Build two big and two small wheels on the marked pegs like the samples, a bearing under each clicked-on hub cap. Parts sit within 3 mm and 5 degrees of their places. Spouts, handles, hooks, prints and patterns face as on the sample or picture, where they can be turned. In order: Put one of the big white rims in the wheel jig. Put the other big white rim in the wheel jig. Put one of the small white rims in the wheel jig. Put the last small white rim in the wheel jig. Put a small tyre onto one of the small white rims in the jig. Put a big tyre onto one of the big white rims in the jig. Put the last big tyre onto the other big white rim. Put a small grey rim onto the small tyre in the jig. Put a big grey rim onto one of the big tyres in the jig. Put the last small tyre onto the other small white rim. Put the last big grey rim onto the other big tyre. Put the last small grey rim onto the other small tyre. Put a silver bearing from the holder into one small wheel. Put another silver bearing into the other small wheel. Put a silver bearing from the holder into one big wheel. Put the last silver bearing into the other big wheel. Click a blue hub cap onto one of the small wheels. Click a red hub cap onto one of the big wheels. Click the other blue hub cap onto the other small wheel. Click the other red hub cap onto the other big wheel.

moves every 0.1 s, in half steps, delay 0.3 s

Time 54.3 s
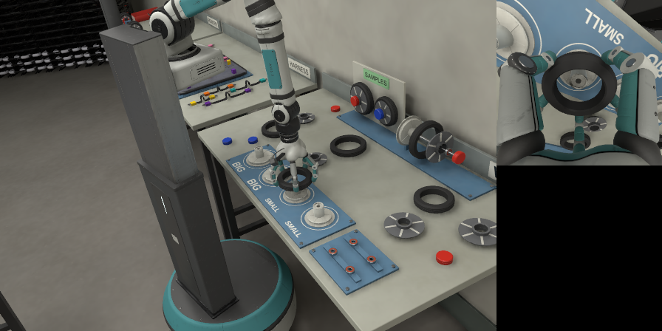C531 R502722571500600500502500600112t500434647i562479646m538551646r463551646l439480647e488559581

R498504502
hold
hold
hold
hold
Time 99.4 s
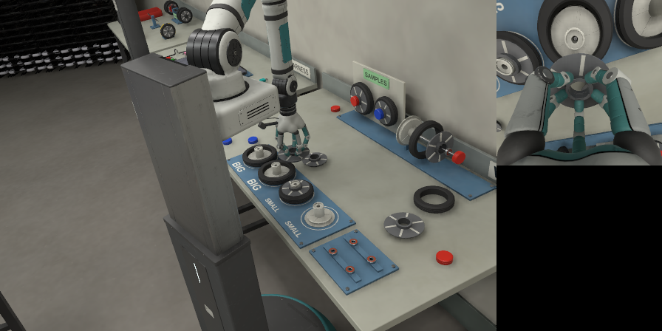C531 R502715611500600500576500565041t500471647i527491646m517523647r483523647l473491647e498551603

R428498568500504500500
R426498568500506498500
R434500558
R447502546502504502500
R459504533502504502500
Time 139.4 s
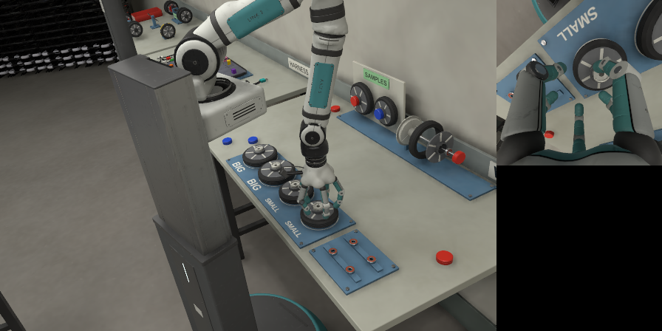C531 R518716525500600500589500546087t500448651i555482651m530542651r470541651l445482651e532553523

Ri508498493l491497493
Ri504499496l496498496
Rl498499498
R498498498t500506500m499498500r501499500
R500498494t500510500m497495500r503496500
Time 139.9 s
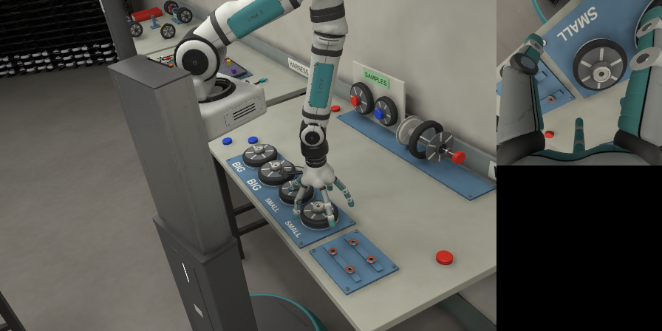C531 R518716525500600500589500546158t500410647i610464631m553572647r447573647l388464630e532553523

R500498488t500512500m495493500r505493500
R500500484t500510500m494492500r506492500
R501500480t500507500m494492500r506491500
R501498478t500505500m494491500r506491500
R501498478t500504500m493491500r506492500
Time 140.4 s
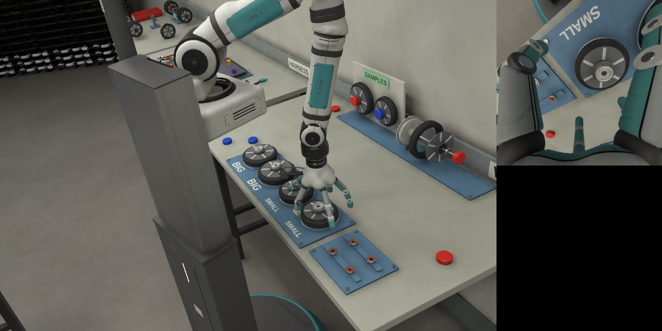C531 R518716523500600500589500546147t500421647i613464629m549567647r451567647l390464632e532553522

R501498478500502500500t500505500m493491500r506492500
R501498476t500506500m493491500r507492500
R501500476t500507500m493491500r506492500
R499500478t500507500m493491500r506491500
R499498478t500507500m493490500r506491500
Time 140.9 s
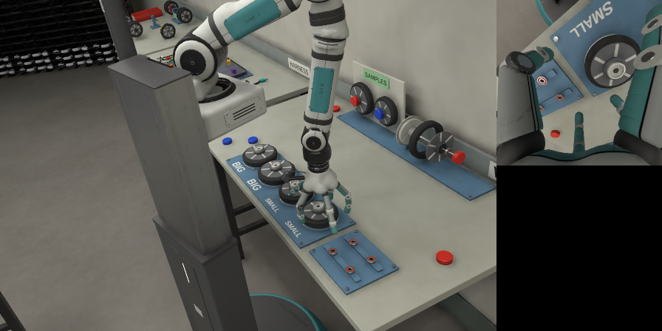C531 R519716517500600500589500546120t500430647i613464629m539554647r460555647l390464632e530553515

R501498478t500508500m493490500r507491500
R501498478500502500500t500508499m493490498r507491499
R501498478t500508500m493490494r507491497
R501500476t500509500m493490490r507490493
R501500476t500510500m494491489r506491491
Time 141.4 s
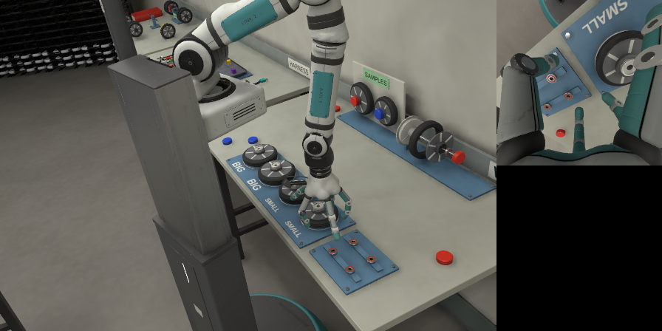C531 R520716511500600500589500545091t500441647i613464629m529540647r469542647l390464632e528552509

R499500478t500511497m494492491r506491489
R501500478t500511494m494492495r506492492
R501502478500502500500t500511490m498497498r506492495
R501504478t500511488m498497499r503497498
R499506480t500510492m498497500r502497499
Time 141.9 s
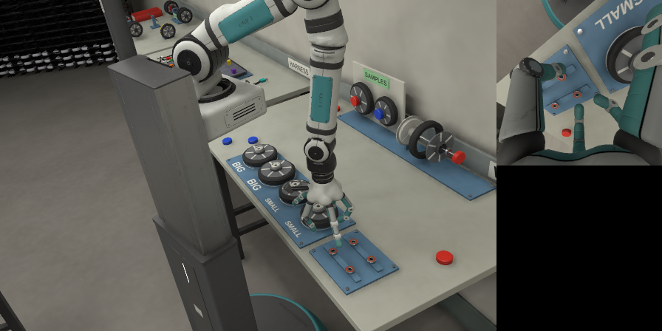C531 R520717505500600500589500545057t500456645i613464629m519525634r480527636l390464632e526552503

R499508482t500510496r502497500
R501512482t500505501m500499500r501499500
R502514484t500502499i498501502m496495496r504494496l499500499
R500514486500502498500t500494500i501500500m499500500r501499500l497499497
R500516486t500498499
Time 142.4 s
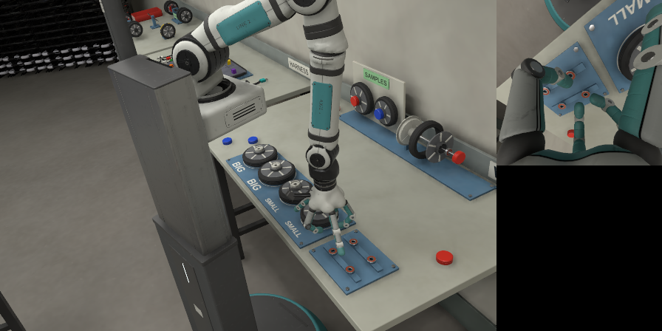C531 R521719499500600500590500544037t500473633i613464629m515520633r485521633l390464632e524554497

R500520490t500502500
R500520492t500508496i499500501m498496498r502497498l498500498
R500520494t500515491i495501505m493489492r507490492l501500501
R498520496498502500500t500502500i499500500m501500500r499501500l498499498
R498520498i501500499l496499496
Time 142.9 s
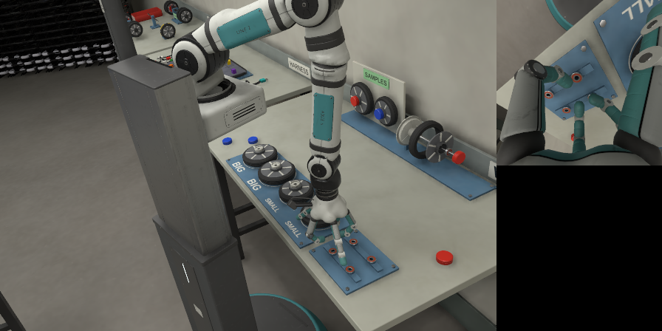C531 R521724495500600501590499543035t500472633i613464629m514520633r486520632l389464631e524559493

R500520498t500494505l496499497
R500518498r498503502l497499497
R498514500
R498512500l499500499
R498510502
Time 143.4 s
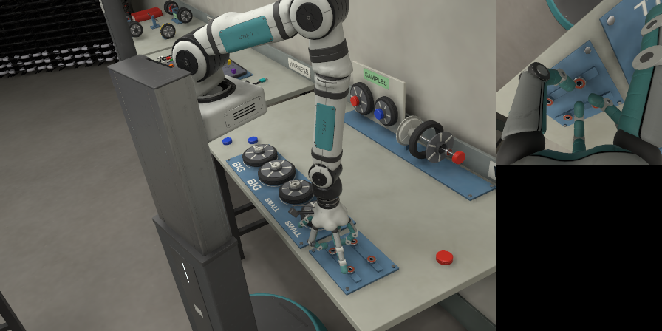C531 R521730494500600500590500543031t500476632i613464629m514519632r486519632l388464630e525565491

R498506502
R500502500
R500500500
hold
hold
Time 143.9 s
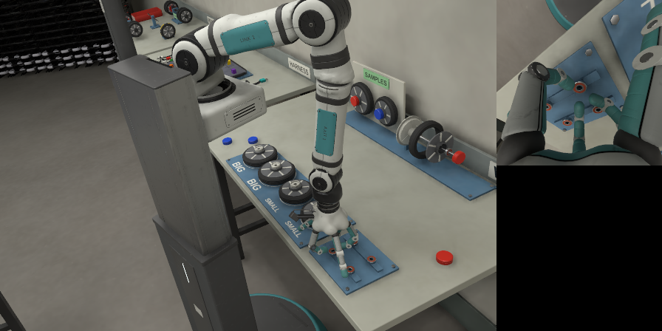C531 R521733493500600500590500543033t500476632i613464629m514519632r486520632l387464629e526568491

hold
hold
R498500502
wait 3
R498504502
R498512502
R498516502
R498516500
R500514500
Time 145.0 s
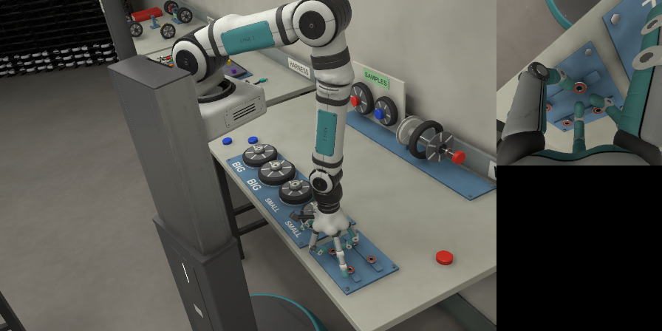C531 R522733494500600500590500543033t500476632i613464629m514519632r486520632l387464629e526569491

R500510500
R498504502
hold
hold
Rt500502500m499499500r501499500
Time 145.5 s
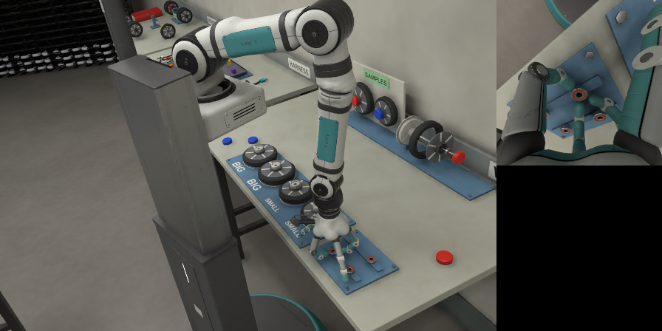C531 R522738494500600500590500543033t500476632i613464629m514519632r486520632l387464629e527573490

Rt500505500m497497500r503496500
hold
Rt500505500m497496500r503496500
Rt500504500m497496500r503496500
Rt500499500r501498500
R498500500t500501499i499500501m500499499r501499499l501500501
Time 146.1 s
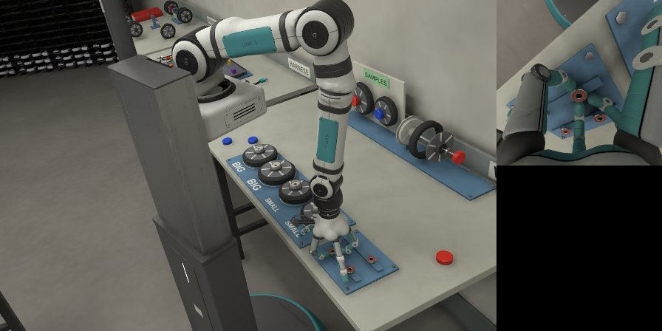C531 R521738494500600500590500543026t500479632i613464629m512517632r487517632l387464629e527574490

Rt500503497i494502505m499498497r502498497l506502505
hold
R498496500t500504498i494502505m498497498l506502505
R498490500i494502505r501497499l506502505
R498482502i494502505l506502505
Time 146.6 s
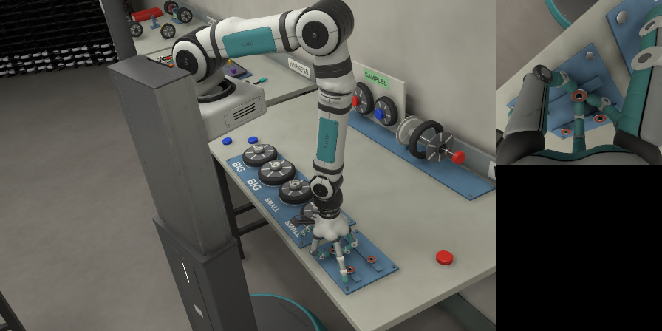C531 R522738494500600500590500543022t500481632i610465631m511516632r489516632l390464632e527574490

R500474504i494502504l506502504
R498460510i494502504l506502504
R497448520i494502504l505502503
R495444538i493502504l506502504
R494446558
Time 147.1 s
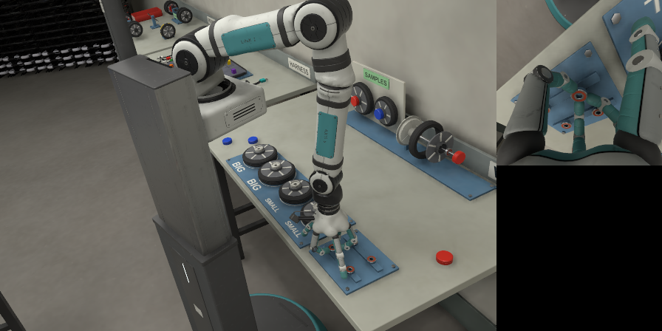C531 R522733494500600500590500543022t500481632i601467638m511515632r489515632l399467639e527570491

R492458572
R490472580
R491484584
R491494586
R491498582
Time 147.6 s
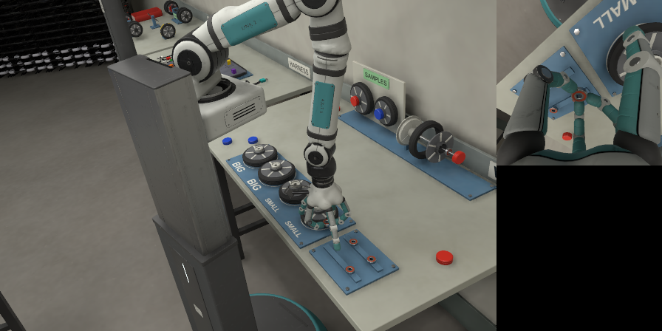C531 R520720508500600499590500543022t500481632i594470643m511515632r489515632l405470643e528557503

R490500576502500500500
R492504564
R494506550
R495508530
R498510512
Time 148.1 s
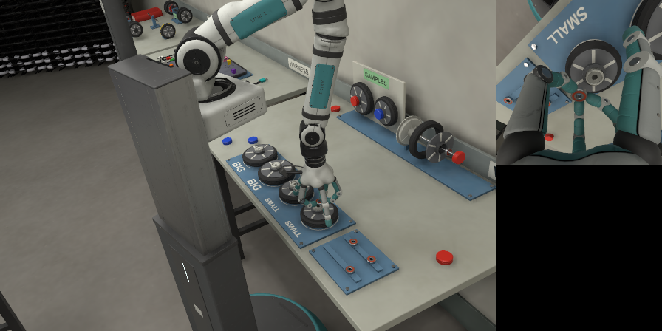C531 R518719531500600499591500542022t500481632i594470643m511515632r489515632l406470643e534556528

R500508502
R498504498
hold
hold
hold
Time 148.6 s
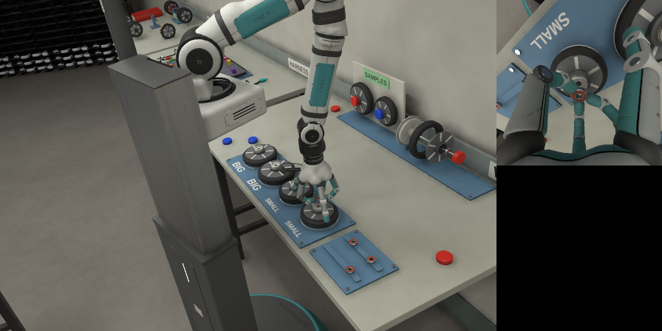C531 R517722537500600500590500543022t500481632i594470643m511515632r489515632l406470643e535559538

hold
hold
R498500498
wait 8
R498506498m499497498r502497498
R498516498
R498518500
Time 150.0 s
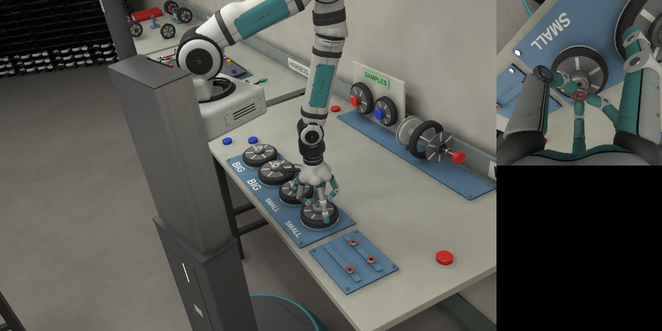C531 R517722537500600500590500543022t500481632i594470643m511515632r489515632l406470643e536559537

R498516500
R500510500
R500504498t500502499m499498499r501498499
R498502498t500501500m500499500r500499500
Rt500499500m500501500r500501500
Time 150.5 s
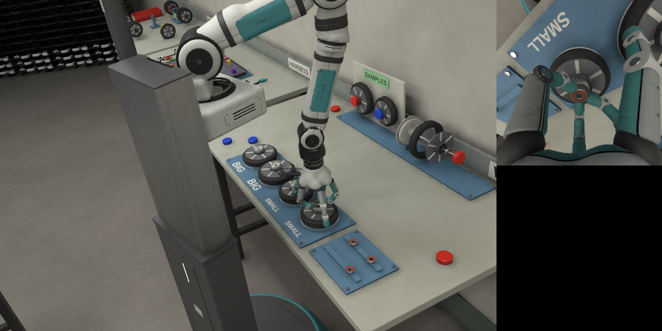C531 R517726537500600500590500543022t500481632i594470643m511515632r489515632l406470643e537563537

hold
Rt500499500m501501500r499501500
Rt500499500r499501500
R498498500t500498500m501501500
R498490500r499501500
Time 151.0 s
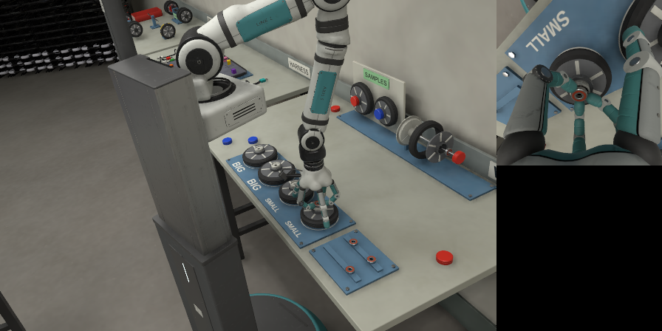C531 R517727537500600500590500543024t500480632i594470643m511516632r489516633l406470643e537564537

R498482498i503499498l497499498
R498486498i511496493l489496493
Ri512496492l488496492
Ri511496492l489496492
Rt500502500i511496491m499499500r501499500l490497492
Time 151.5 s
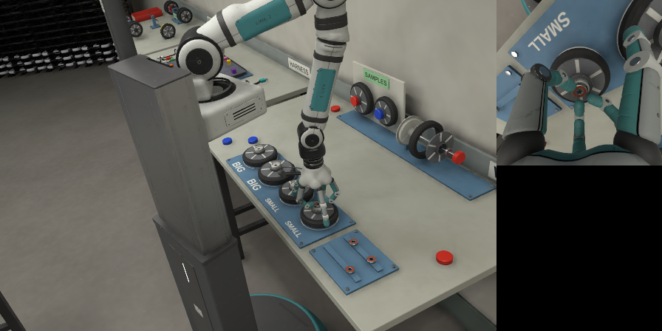C531 R517724537500600500591500543027t500478632i595469642m512517632r488517633l404469642e537562537

R500498500t500505500m497496500r503496500
hold
Rt500505500m497496500r503496500l497499497
Rt500505500m497496500r503496500
Rt500501499m499499499r500499499
